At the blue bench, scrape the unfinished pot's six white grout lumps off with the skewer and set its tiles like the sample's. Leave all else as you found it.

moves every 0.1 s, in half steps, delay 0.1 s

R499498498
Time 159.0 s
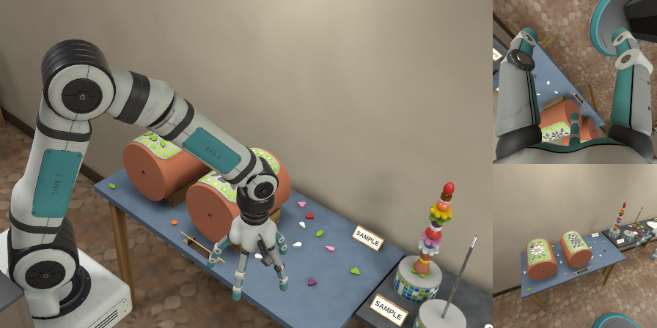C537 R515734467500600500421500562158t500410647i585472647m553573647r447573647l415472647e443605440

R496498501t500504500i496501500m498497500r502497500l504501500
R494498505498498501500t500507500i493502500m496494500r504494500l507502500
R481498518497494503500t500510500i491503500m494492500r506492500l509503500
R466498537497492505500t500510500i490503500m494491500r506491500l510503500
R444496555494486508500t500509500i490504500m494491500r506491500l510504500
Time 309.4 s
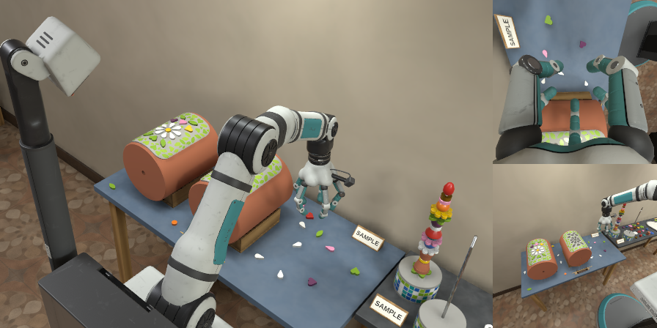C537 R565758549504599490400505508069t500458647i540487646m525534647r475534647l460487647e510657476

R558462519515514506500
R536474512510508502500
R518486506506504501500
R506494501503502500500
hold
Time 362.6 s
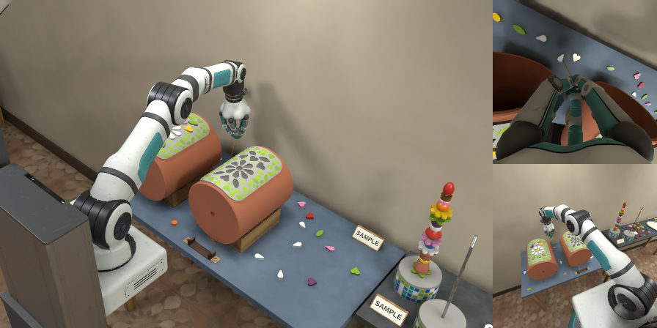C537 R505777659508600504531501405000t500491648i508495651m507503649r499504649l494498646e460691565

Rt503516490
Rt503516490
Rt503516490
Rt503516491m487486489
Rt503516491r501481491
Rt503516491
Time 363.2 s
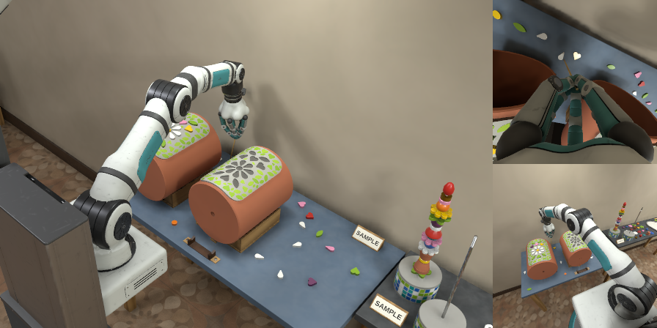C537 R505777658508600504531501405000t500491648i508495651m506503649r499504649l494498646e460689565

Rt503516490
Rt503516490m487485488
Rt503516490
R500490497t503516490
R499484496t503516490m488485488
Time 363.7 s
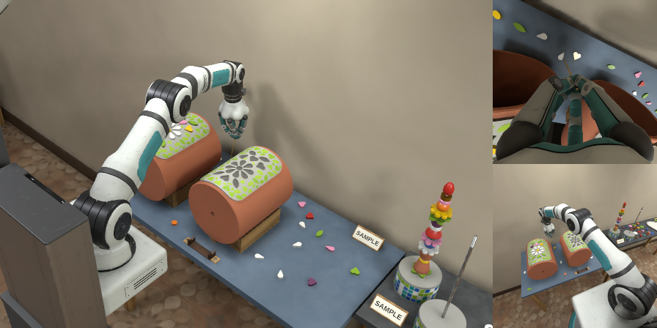C537 R505777658508600504531501405000t500491648i508495651m506503649r499504649l494498646e460689565

R495486497t503516490l514506490
R490494498t503516490
R483498498t503516490
R479498500t503516490l514505490
R480496498t503516490
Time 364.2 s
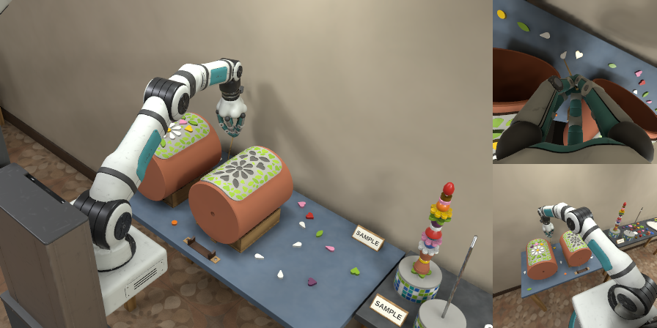C537 R502775658508600504531501405000t500491648i508495651m507503649r500504649l494498646e458687564

R486498499t503516490
R493504498t503516490
R497510497t503516490i481508488
R500510497t503516490i481507489m488485488l514506490
R500506497t503516490i482507489
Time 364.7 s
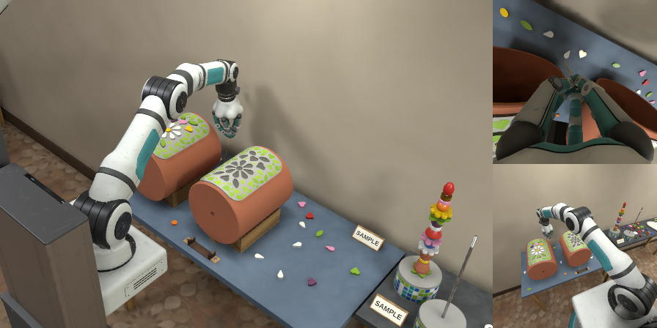C537 R499776658508600504531501405000t500491648i508495651m507503649r499504649l494498646e457686564

R504502499t503516491m486487489l515505491
R508500501t503516491
R519500507t503516491i482509490
R525498511t503516491i483508490l515505490
R522498510t503516490m486486488
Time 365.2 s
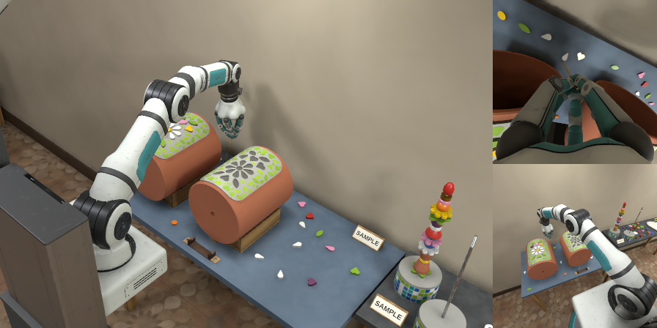C537 R502777660508600504531501405000t500491648i508495651m506503649r499504649l494498646e458689565

R514496504t503516490i482508489
R503496497t503516490
R495496494t503516490
R491494492t503516490
R491494492t503516490i482507489
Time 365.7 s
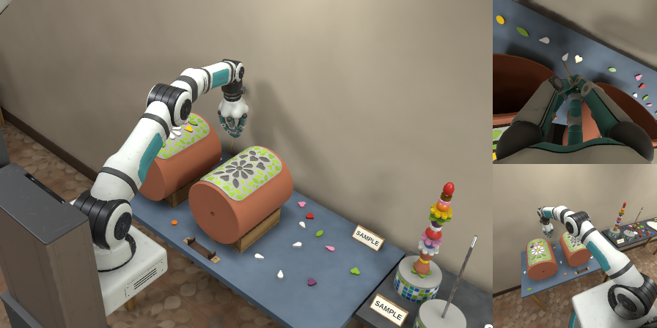C537 R504777661508600504531502405000t500491648i508495651m506503649r499505649l494498646e460693566

R495496494t503516490
Rt503516490
Rt503516490
Rt503516490
Rt503516490
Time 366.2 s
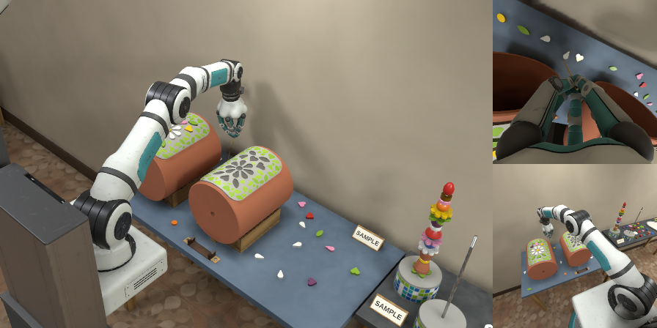C537 R503777660508600504531501405000t500491648i508495651m506504649r499505649l494498646e459691566

Rt503516490m487485488
Rt503516490
Rt503516490
Rt503516490
R500492497500498500500t503516490l515506489
R502486493500496500500t503516490
R513480481500488500500t503516491
R527474467497478500500t503516491l514506490
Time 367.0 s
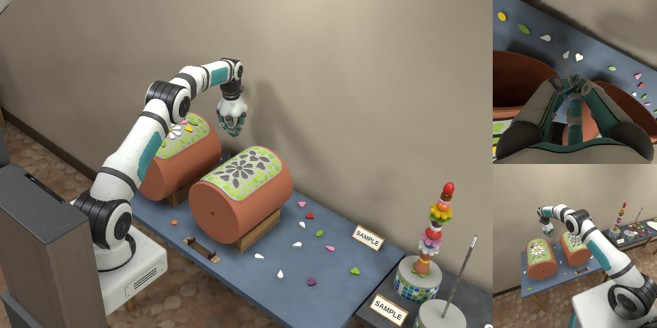C537 R503775660508600504534501406000t500491648i508495651m506503649r499505649l494498646e459690566

R551472452500470500500t503516491
R572470440504468502500t503516490m486486488l515505490
R588470434510472502500t503516490
R595472436514478501500t503516490
R595476436516484500500t503516490r502480490
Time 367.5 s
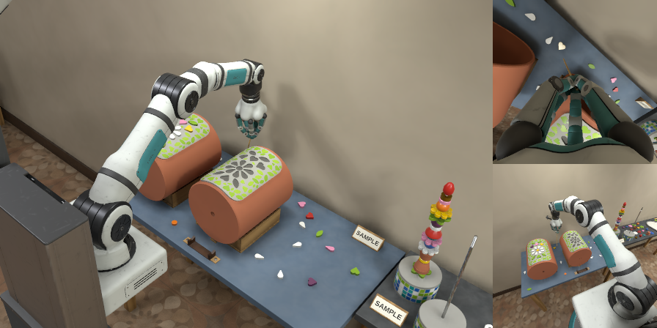C537 R521768646506599511556505418000t500491648i508495651m506504649r499504649l494498646e465680557

R594480435517486499500t503516490
R592484429517488496500t503516490
R591490424516490494500t503516490
R584498419515492493500t503516490r502481491
R580508415514492491500t503516490l515506490
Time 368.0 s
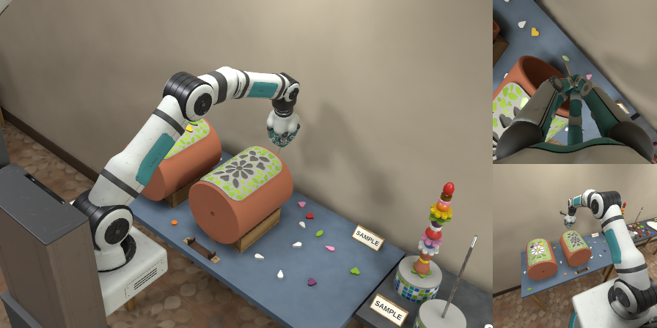C537 R546764629506596526566516426000t500491648i508495651m506504649r499504649l494498646e475672543

R573516413512492490500t502516490l515505490
R564526418509492489500t502516490i483507490r503480490
R545532436508494491500t502516490m487485488
R526538460505498493500t502516490
R510530481t503516490l515506489
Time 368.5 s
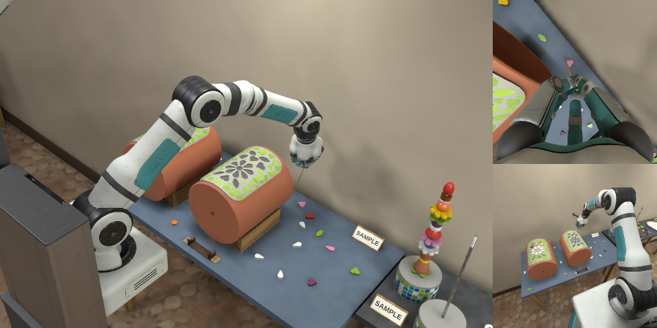C537 R563771610512592536572517432000t500492647i507495650m506504649r498505650l493498646e481668532

R502518493t502516490l515505490
Rt503516490l515506489
Rt503516490i483506490
Rt502516490l515505490
Rt503516490r504479489l515506489
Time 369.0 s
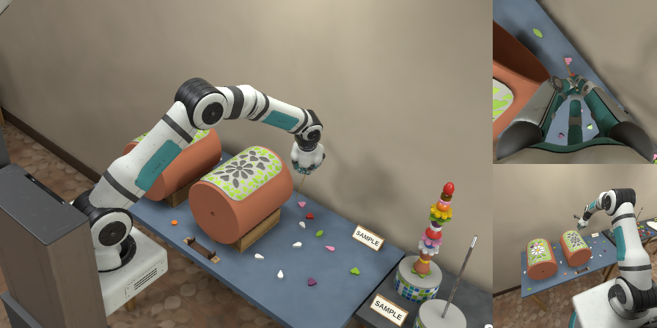C537 R564775608513592536572516432000t500492647i507496650m505504649r498505650l493498646e483669532

Rt503516490
Rt502516490m488485488l515505490
Rt502516490l515506489
Rt502516490m488484488
Rt502516490l515505490
Rt502516490
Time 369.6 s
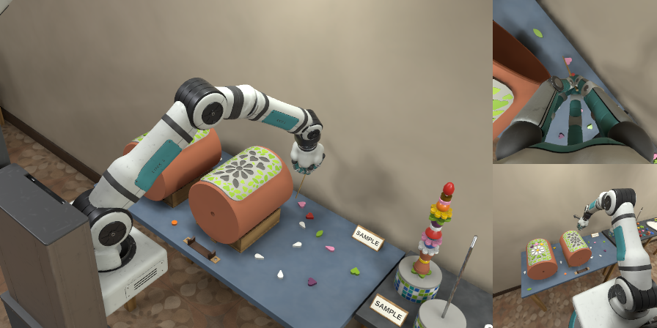C537 R564775608513592536572516432000t500492647i507496650m505504649r498505650l493498646e483669532

Rt502516490l515506490
Rt502516490
R499498498t502516490l516505490
R497498500t502516491l516506490
Rt502515491
Rt502515490
Rt502515490
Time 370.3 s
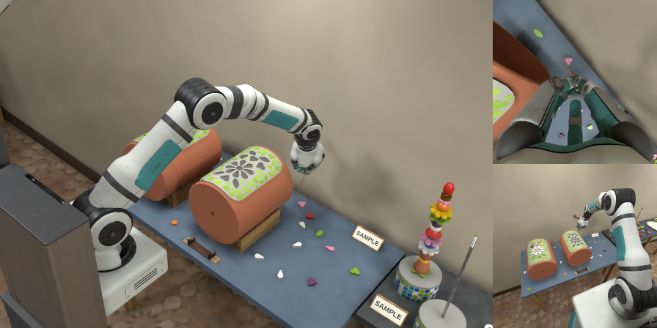C537 R563775608513592536572516432000t500492648i507496650m506504649r498505650l494498646e482669532

Rt502515491
R500504497t502515491l515507489
R501512492t502515491m488483488
R503518487t502515491m489483488
R503518487t502515491
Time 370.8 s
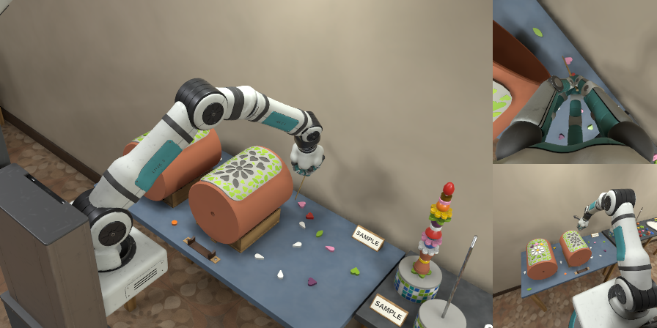C537 R563777608513592536572516432000t500492647i507495650m506504649r498505650l494498646e483670532

R505514491t502515491
R508506494t502515491l515506490
R516500494t502515491i483507490
R528498493t502515491
R535498489t502515491m488484487
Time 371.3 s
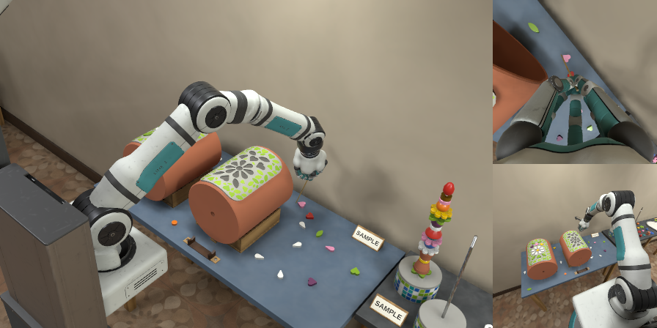C537 R566779606513592536572516432000t500492647i507495650m506504649r498505650l494498646e485672532

R536498490t502515491i484507490
R538498492t502515491i483507490
R536498490t502515491
R530498493t502515491i484506491r503478489
R520498493t502515491i483507490
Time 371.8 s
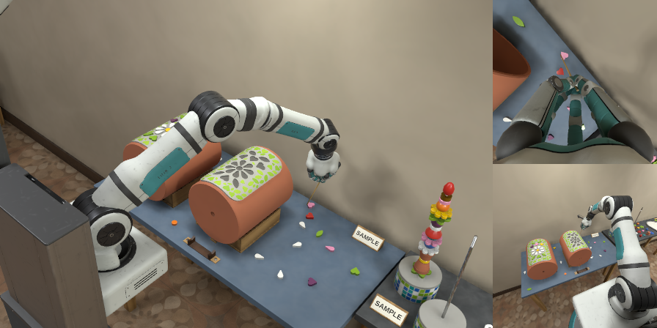C537 R577779604513592536572517432000t500492647i507495650m506504649r498505650l494498646e490678531

Rt502515491
R496496498t502515491r504479489
R490496501t502515491m489483487
R488496502t502515491l515507489
R490496501t502515491
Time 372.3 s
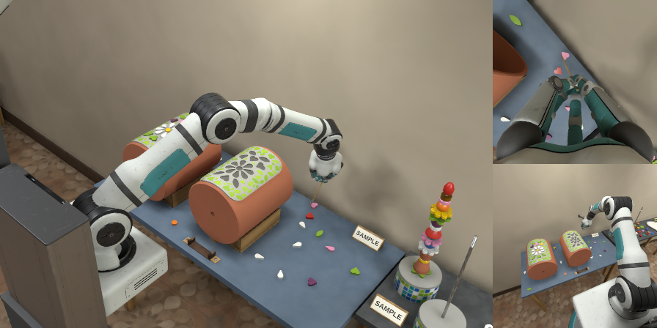C537 R577779604513592536572516432000t500492647i507495650m506504649r498505650l494498646e491679531

Rt502515491
Rt502515492
Rt502515492
Rt502515491r503478489
Rt502515491m488483488
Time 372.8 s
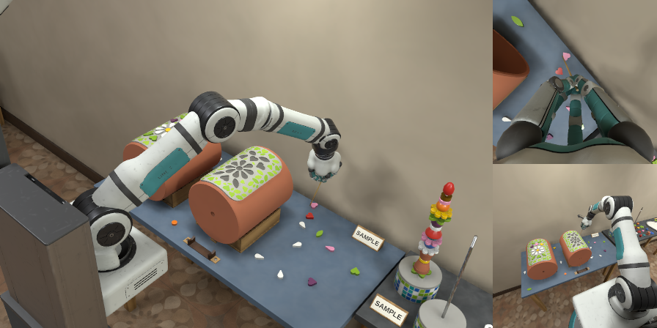C537 R577779604513592536572516432000t500492648i507495650m506504649r498505650l494498646e490678531

Rt502515491
Rt502515491r504478489l515506490
Rt502515491m488483487
R499494498t502515491
R499488498t502515491
R500486500t502515491
R502490506t502515491
R505494512t502515491
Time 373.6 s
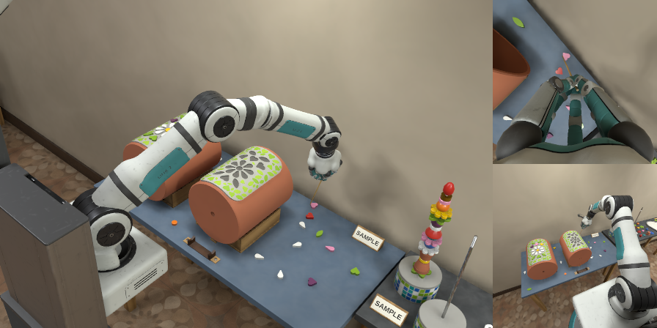C537 R577777604513592536572516432000t500492648i507495650m506504649r498505650l494498646e490677531

R507498515t502515491i484507491
R506498513t502515491i483507490
R505498512t502515491
R502502509t502515491
R500508503t502515491
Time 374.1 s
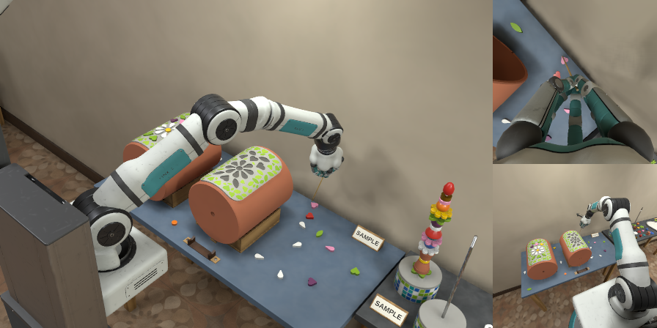C537 R578777608513592536572516432000t500492648i508495651m506504649r498505650l494498646e491681533

R499510498t502515491
R500508497t502515491
R501504494t503515491
R501500492t503515491
R503498482t503515491
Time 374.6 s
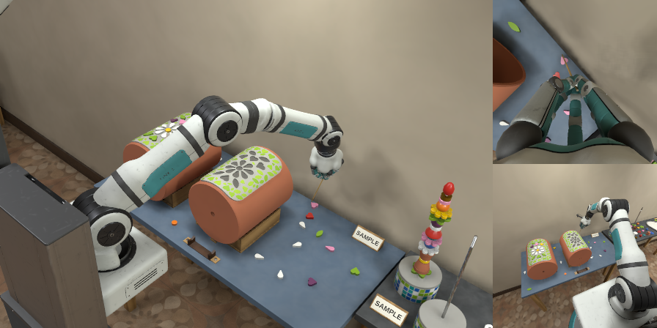C537 R579779608513592536572516432000t500492648i508495651m506504649r498505650l494498646e492682533

R507498471t503515491
R512498464t503515491m488482487
R512498461t503515491
R512498461t503515491
R510498463t503515491
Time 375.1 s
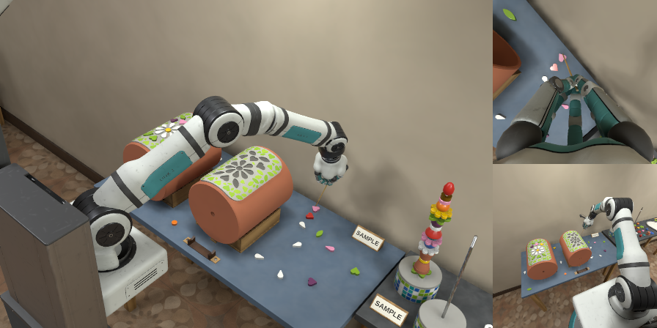C537 R581779600513592536572517432000t500492648i508495651m506504649r498505650l494498646e493680530

R509498467t503515491
R505498478t503515491i483508490l515507489
Rt503515491
R498498501t503515490i484508490
R495496507t503515490
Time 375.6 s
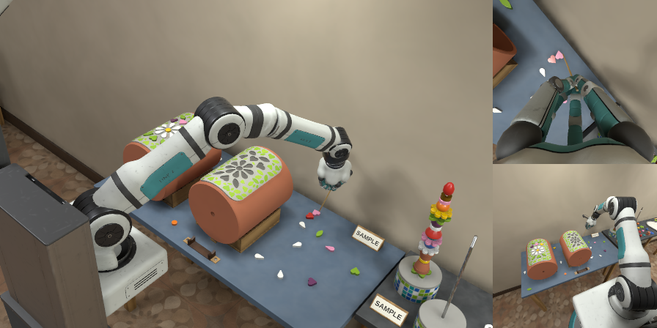C537 R583779594513592536572517432000t500492648i507495651m506504649r498505650l494498646e494679527

R494496508t503515491i483508490
R495496507t503515491i484508490l515505490
Rt503515491
Rt503515491l515506490
Rt503515491
Rt503515491
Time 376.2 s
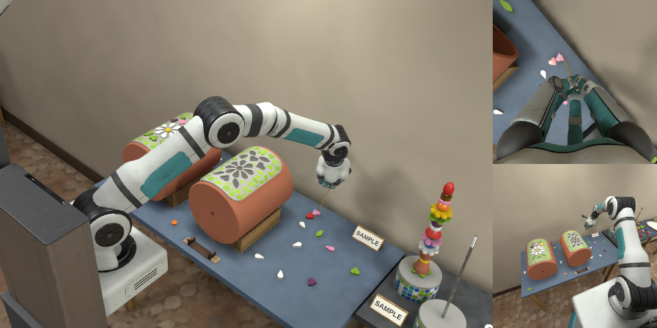C537 R583779596513592536572516432000t500491648i508495650m506504649r498505650l494498646e493679528

Rt503515491m487482486
Rt503515491
Rt503515491
Rt503515491m488482486
R499494498t503515491
R499488498t503515491i484507491
R497486500t503515491i483508490
R493490504t503515491i484507490
R487494506t503515491i483508490
R484496508t503515491l515507490
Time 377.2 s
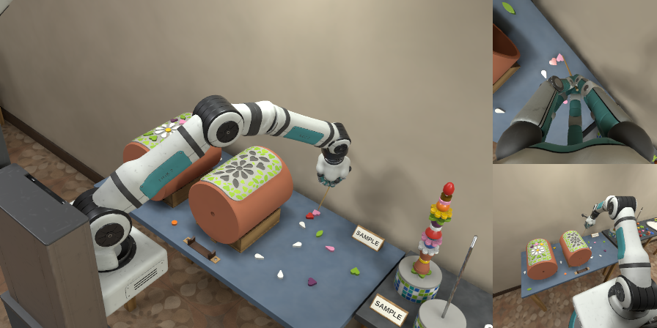C537 R582777596513592536572516432000t500491648i508495651m506503649r498505650l494498646e493678528

R484498508t503515491
R487500506t503515491i484508490
R490502503t503515491
R494508499t503515491i483508490
R499510498t503515491i484508491
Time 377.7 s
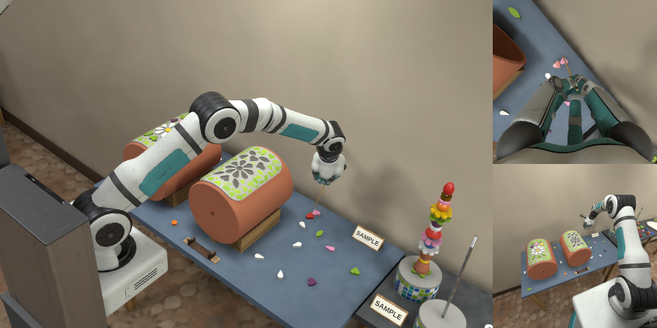C537 R579777599513592536572516432000t500491648i508495650m506503649r498505650l494498647e491676528

R500508497t503515491l515507489
R502504496t503515491i483508490
R502502490t503515491i484508490
R507498481t503515491
R514498470t503515491i483508490
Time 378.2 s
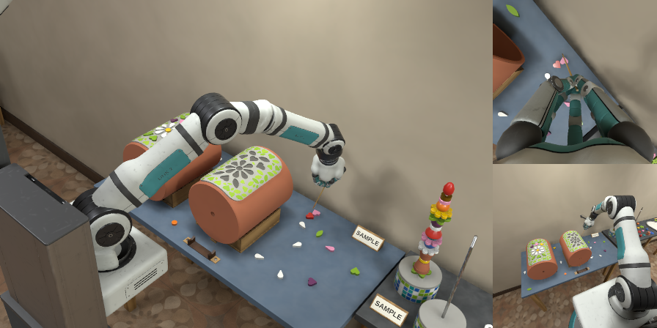C537 R579779598513592536572516432000t500491648i508495651m506503649r498505650l494498646e492677528

R518498462t503515491i484508490
R521498459t503515491
R517498465t503515491
R510498478t503515491
R504498489t503515491
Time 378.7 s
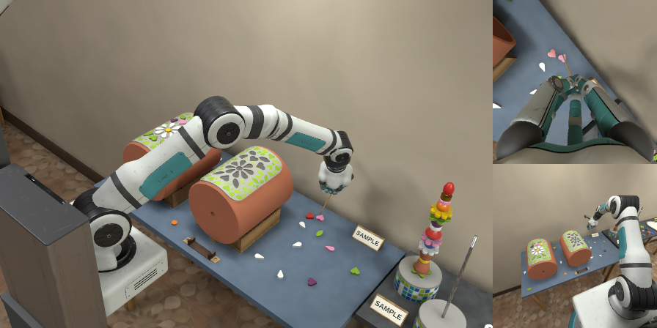C537 R584779589513592536572517432000t500491648i508495650m506503649r498505650l494498646e494677524

R499496498t503515491
R494496505t503515491
R492496509t503515491
R494496508t503515491
Rt503515491
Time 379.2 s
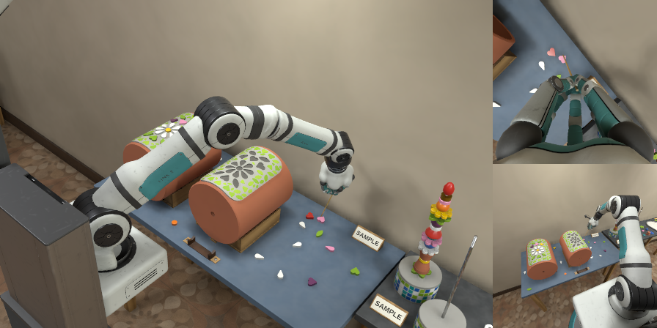C537 R584779589513592536572517432000t500491648i508495650m506503649r498505650l494498646e494677524

Rt503515491
Rt503515491
Rt503515491
Rt503515491
Rt503515491
Rt503515491
Rt503515491
R499494498t503515492m487482486
R499488498t503515492
R499484498t503515491l515506490
R497488500t503515491
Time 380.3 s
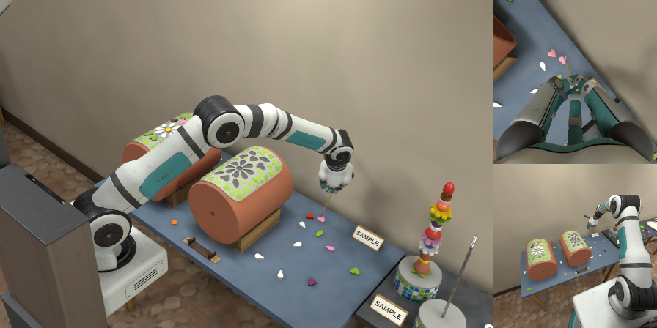C537 R584778589513592536572516432000t500491648i508495650m506503649r498505650l494498646e493677524

R497494503t503515491i483508490
Rt503515491i484508491
R498500501t503515491
R497508500t503515491
R497510500t503515491i484508490
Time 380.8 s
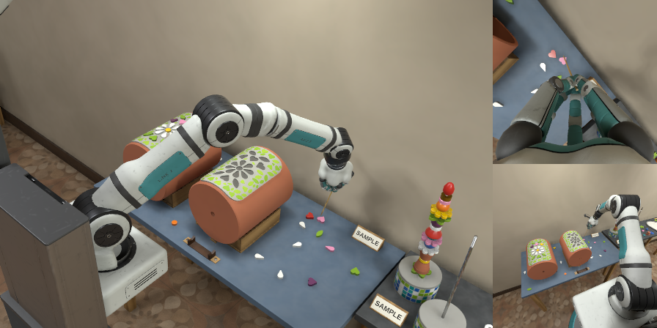C537 R583777590513592536572516432000t500491648i508495651m506503649r498504650l494498646e493676525

R499508498t503515491i483509490
R499504496t503515491
R498502488t503515491i484508490
R498500478t503515491
R499498467t503515491i483508490
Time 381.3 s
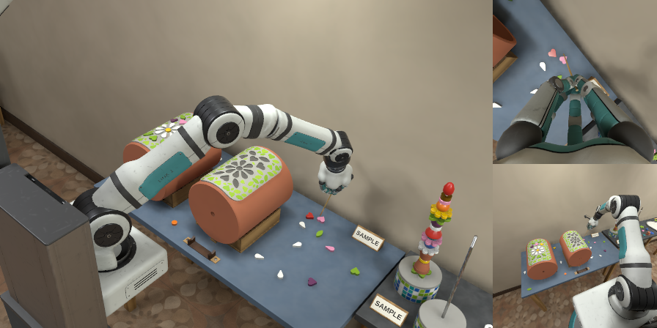C537 R583779589513592536572517432000t500491648i508495651m506503649r498504650l494498646e493677525

R499498464t503515491i484508491
R498496473t503515491i483508490
Rt503515490i484508490
R498498501t503515491
R498498507t503515490
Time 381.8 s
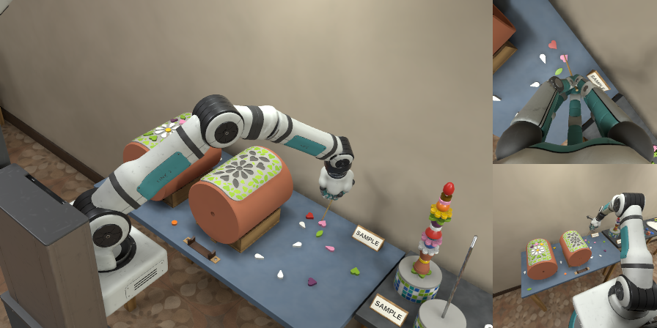C537 R583779583513592536572517432000t500491648i508495651m506503649r498504650l494498647e493674521

R498496510t503515491i483508490
R499496508t503515491
R498498504t503515491i484508491
Rt503515491i483508490
Rt503515491i484508490
Rt503515491r504480489
